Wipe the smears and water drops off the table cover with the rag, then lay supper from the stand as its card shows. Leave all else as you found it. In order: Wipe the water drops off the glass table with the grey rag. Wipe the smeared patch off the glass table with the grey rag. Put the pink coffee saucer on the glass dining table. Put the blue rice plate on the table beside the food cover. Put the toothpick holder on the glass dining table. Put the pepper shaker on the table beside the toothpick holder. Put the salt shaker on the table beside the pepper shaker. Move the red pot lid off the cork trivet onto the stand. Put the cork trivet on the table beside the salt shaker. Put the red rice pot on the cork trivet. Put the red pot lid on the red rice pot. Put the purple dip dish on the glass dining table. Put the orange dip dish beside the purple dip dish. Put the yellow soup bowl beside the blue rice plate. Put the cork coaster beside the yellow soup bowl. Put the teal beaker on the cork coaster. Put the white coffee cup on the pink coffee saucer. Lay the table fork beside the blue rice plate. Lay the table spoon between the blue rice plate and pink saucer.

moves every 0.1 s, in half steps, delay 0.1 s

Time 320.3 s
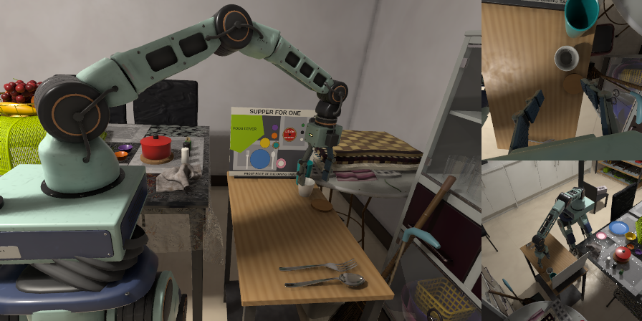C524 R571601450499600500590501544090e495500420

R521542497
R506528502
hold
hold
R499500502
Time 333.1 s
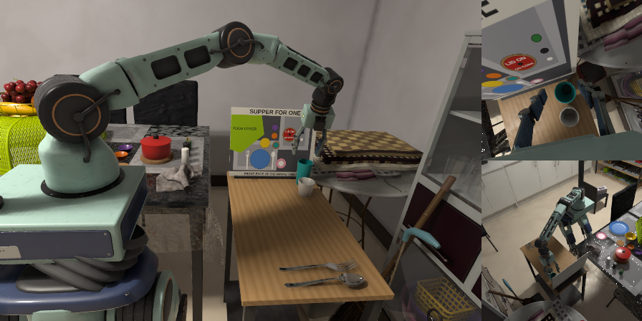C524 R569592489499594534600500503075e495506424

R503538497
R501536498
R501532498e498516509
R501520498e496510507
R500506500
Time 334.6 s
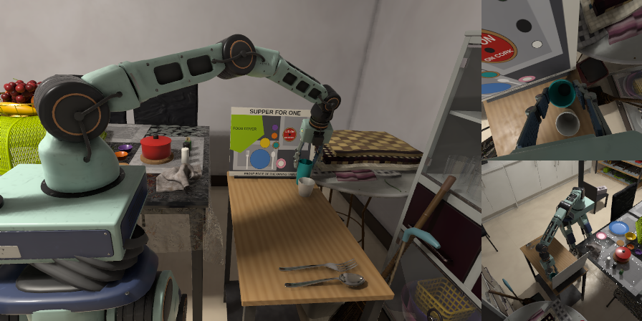C524 R570604488499594534600500503055e496511425

R500446500
R500454500
R500474500
hold
R500500500
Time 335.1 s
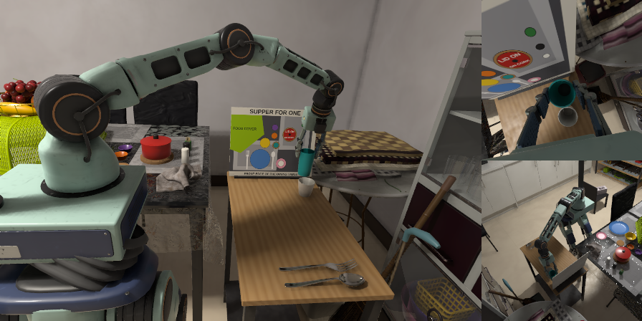C524 R570593488499594534600500503055e495506425

hold
R498496499
R488478498
R470462498
R437464494
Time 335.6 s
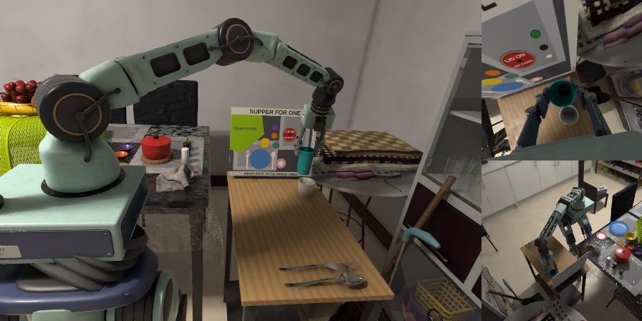C524 R568590488499594534600500503055e494503424

R407480489500498500500
R393486488
R390486488499496502500
R393488488497496503500
R394488489
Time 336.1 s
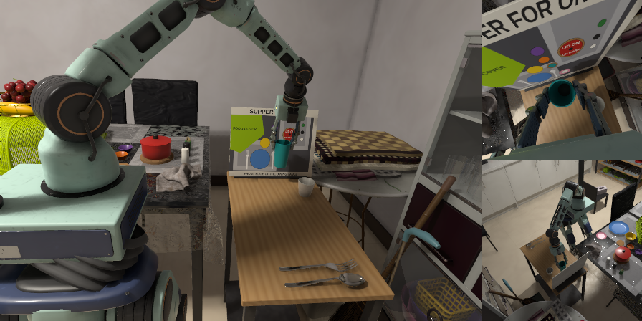C524 R542584485500594535600499504055e478479422

R394488489497496503500
R393488488
R393488491499498502500e435454481
R394488492499498502500e437458481
R393490494499496502500e443462478
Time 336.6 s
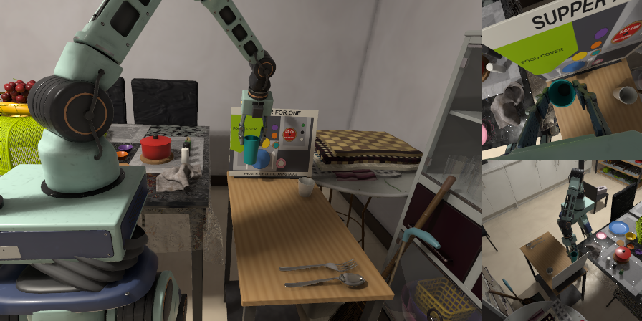C524 R513581483498594535600499506055e461463417

R392492495
R395494498499498502500
R396494499499496502500
R395494500
R392494504
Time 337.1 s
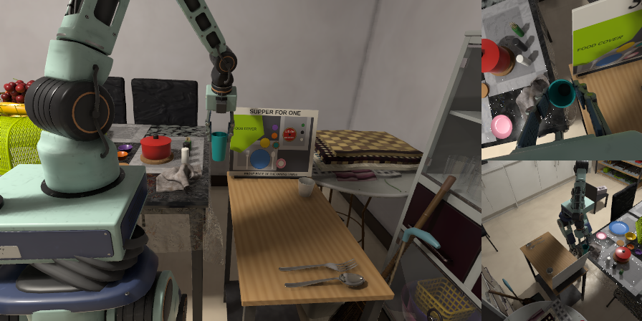C524 R484579482497594534600500509055e446454410

R393496506500498500500
R394498508500496500500
R394500508499496502500
R393502509
R395502513500498500500
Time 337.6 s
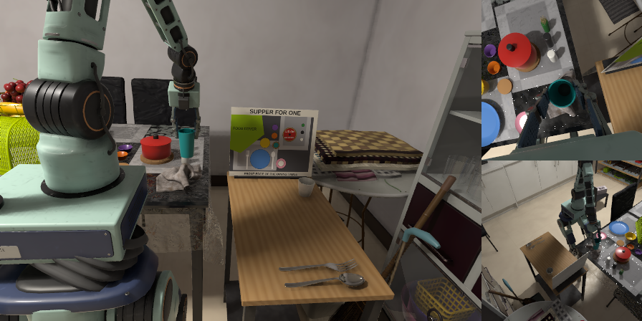C524 R455579484496594534599500511055e434450405

R393502515500496500500
R395504516
R396504517
R395504519500496500500
R395504519
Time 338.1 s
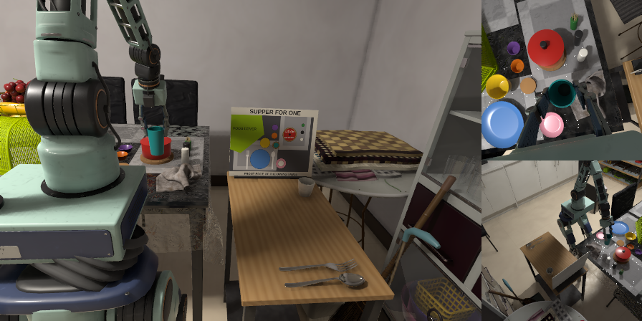C524 R426580488496594534599500513055e423449405

R395504519
R395504519502498501500
R396506517
R405508517502496501500
R427520515
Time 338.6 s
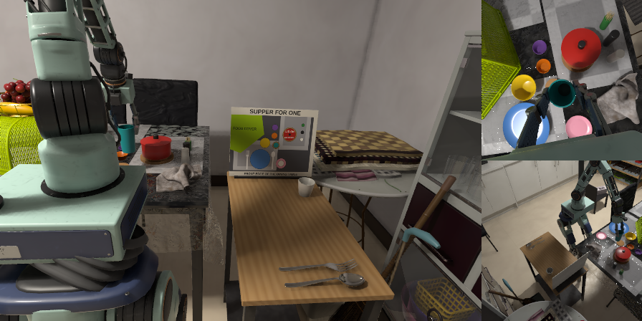C524 R398581493495594534599499515055e409452408

R451536508
R475546502
R492544501
R500528500
hold
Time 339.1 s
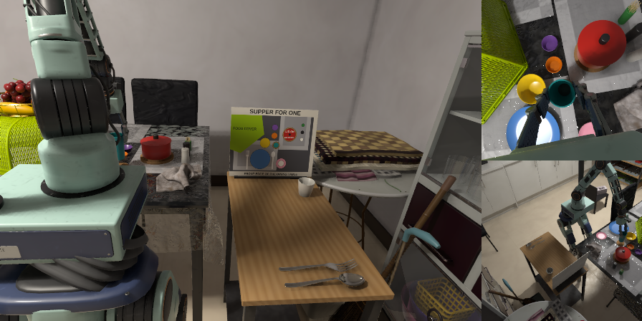C524 R388591495494594534599500516055e401458415

hold
hold
R500514500
R498526499
R500528500
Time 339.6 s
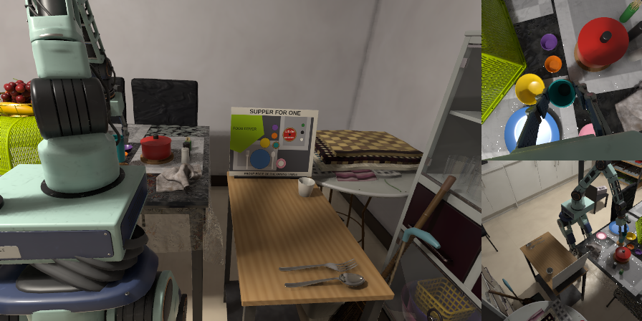C524 R388593495494594534599500517055e401459417

R501520498
R501518498
R500516500498500499518
R500510500
R500502500500500500500
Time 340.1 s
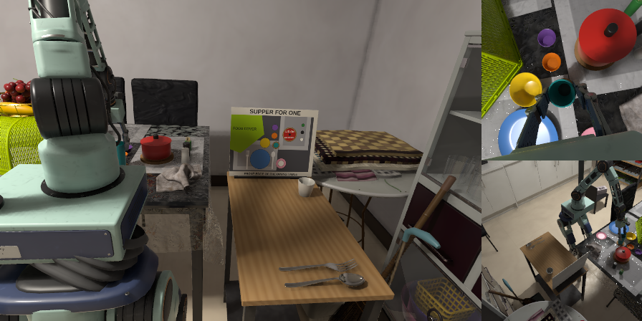C524 R388599495495594534599500517059e400461421

hold
R500500500
hold
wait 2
R500470500
R504440501
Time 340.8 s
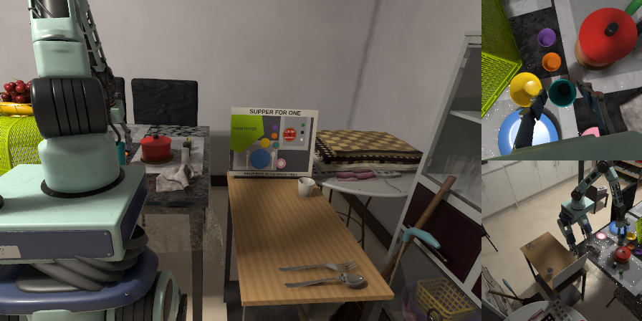C524 R388599495495594534599500517073e400462421

R527434496
R555448491497500500500e534472466
R584470487493500499500
R599490484493500499504
R609500485493500499500
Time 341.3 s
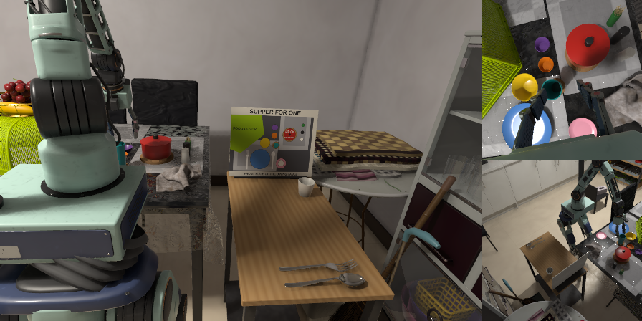C524 R399585493495595532599500517073e408454412

R612500485493500499500
R609498485494498498500
R609500482494500498500
R611502483493500499500
R609502485493500499500
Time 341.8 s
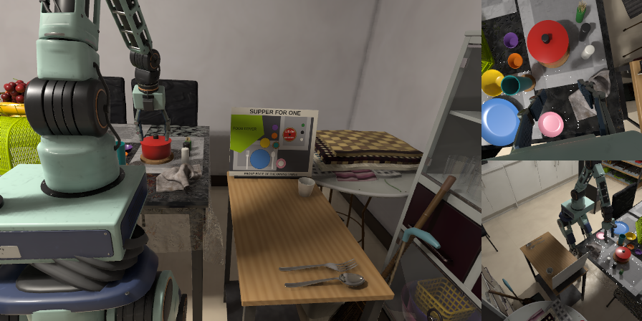C524 R430585489496596527599500517077e423452412

R612502485494500498500
R611504483494500498500
R611504483494500498500
R609506485494500498500
R609508485496500499500
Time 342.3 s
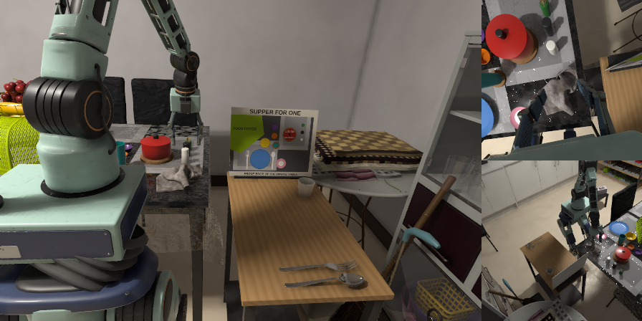C524 R460586484496598521598500518077e436454415

R612510485496500499500
R612510482494500498500e543524523
R609510482493500496500e541528526
R609512485494500498500e547532524
R612514485494500498500
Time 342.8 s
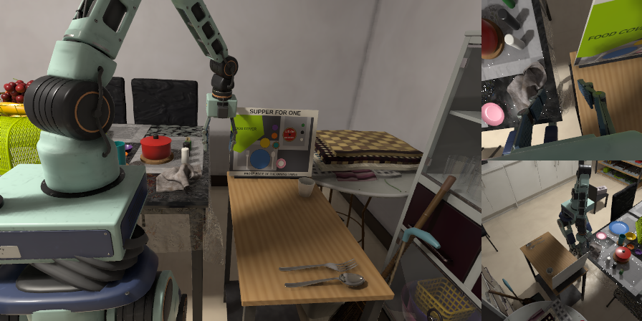C524 R490588480497599515598500518077e449460420

R609514485494500498500
R608514484494500498500
R609514485494500498500
R611516483494500498500
R609518485494500498500
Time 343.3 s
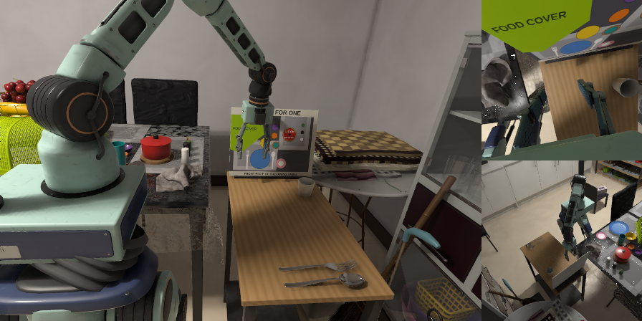C524 R520592475498600509598501519077e464472426

R609518485494500498500
R609518485495498496500
R608518484495498496500
R604518485497500497500
R594516488497500497500
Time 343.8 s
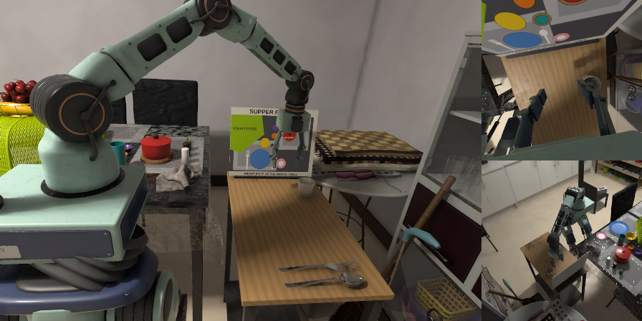C524 R550597470499600503598501520077e482490428

R574512489497500497500
R550508493497500497500
R525504498
hold
hold
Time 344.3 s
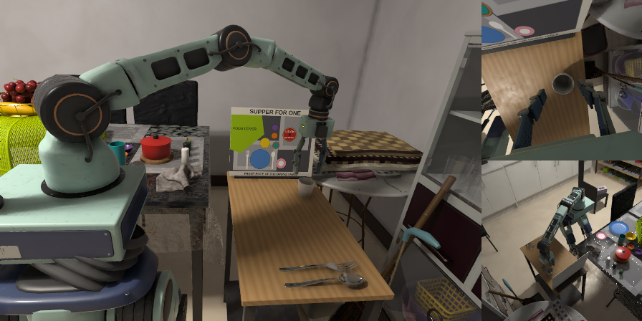C524 R567600468499600500598501520077e493507427

hold
hold
hold
hold
R503518500
R505538497
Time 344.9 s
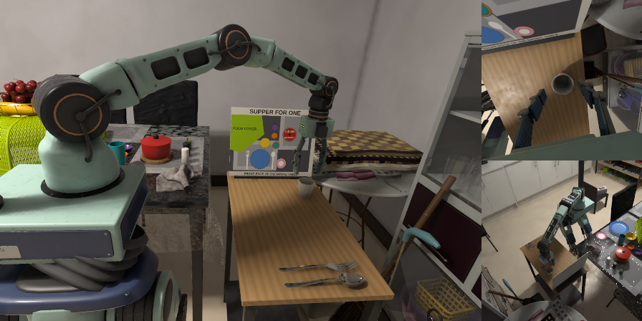C524 R567599468500600500598500520077e493507427

R504546495
R501538498
R500534500
R500530500
R500518500
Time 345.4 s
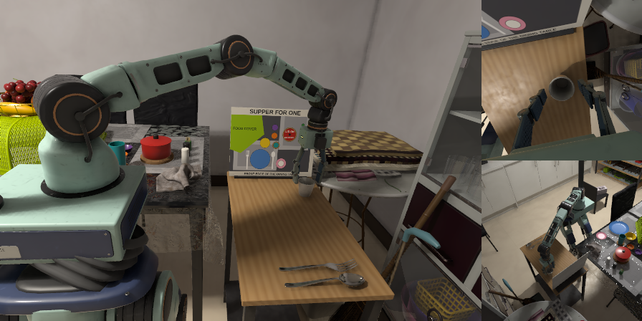C524 R568610467500600500598500520077e495512427

R500506500
hold
R500500500500500500468
hold
hold
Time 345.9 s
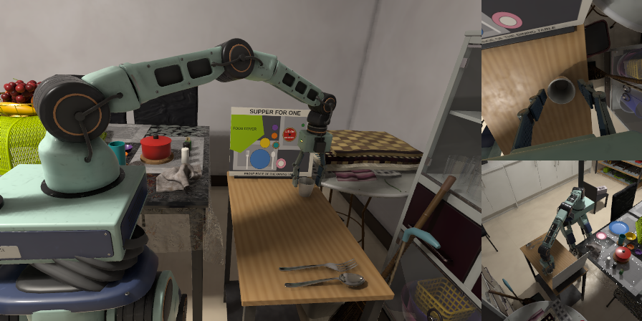C524 R568612467500600500598500520075e495514427

hold
hold
hold
R500496500
R500476500
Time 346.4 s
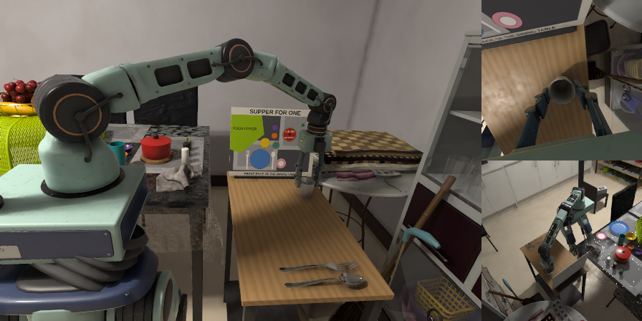C524 R568612467500600500598500520057e495514427

R500452500
R500446500
R500456500
R500476500
R500490500
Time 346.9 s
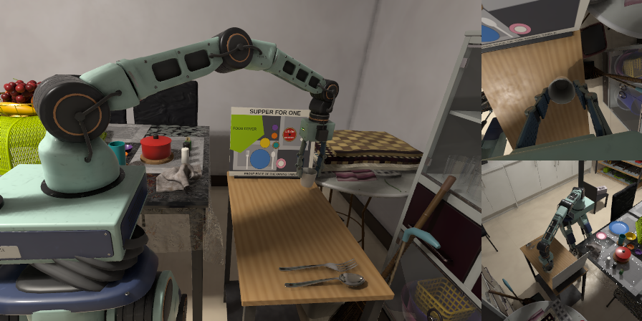C524 R568601467500600500598500520057e494508426

hold
hold
R474492494e475460508
R445484485
R417480477
R403486473
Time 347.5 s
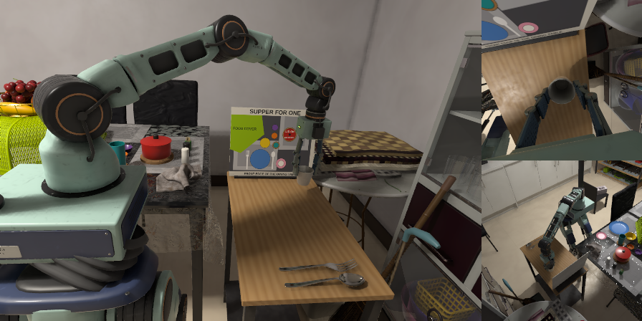C524 R562599466500600500598500520057e489499427

R395488472
R395488472
R397488470
R397488470
R395488472
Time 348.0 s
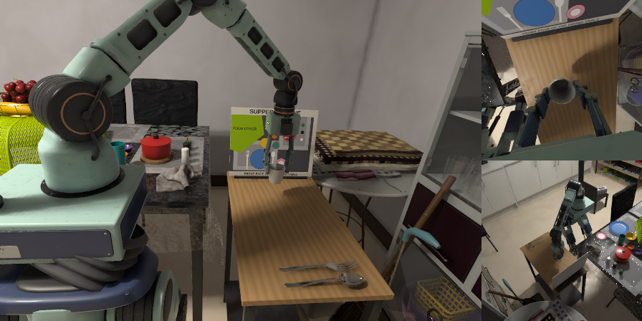C524 R538596460501600501598499520057e472475424

R394490474499500502500
R394492476
R393492481
R394494484e439464480
R395496485
